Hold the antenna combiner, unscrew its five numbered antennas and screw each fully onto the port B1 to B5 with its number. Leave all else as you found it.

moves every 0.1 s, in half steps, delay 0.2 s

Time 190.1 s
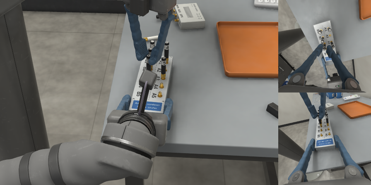C539 R501645420514542590599500485069e411639364 L501632441500600500593500464014e538542513

L500500500501358498500
L500500500501358498500
L500502500500358500500e505532504
L500502500500358500500
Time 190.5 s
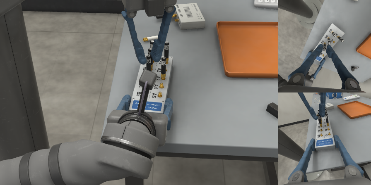C539 R501645420514542590599500485069e411639364 L501632441500600500588500547014e539548514

L500500500500358500500
L500500500500358500500
L500500500500358500500
L500500500500358500500
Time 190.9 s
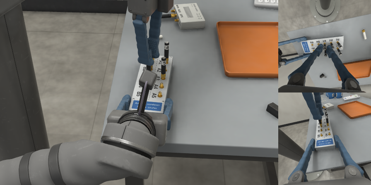C539 R501645420514542590599500485069e411639364 L501632441500600500511500599014e540555515

L500500500500358500500
L500500500500360500500
L500502500500396500500
L500500500501442498500
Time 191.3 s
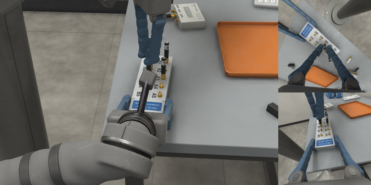C539 R501645420514542590599500485069e411639364 L501632441500600500441500580014e540563516

hold
L498500499
hold
L500500500500502500487
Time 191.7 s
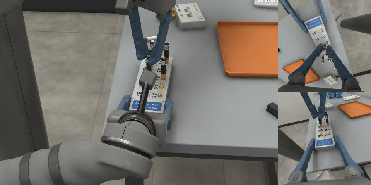C539 R501645420514542590599500485069e411639364 L501632441501600500422500563014e540565515

hold
hold
hold
hold
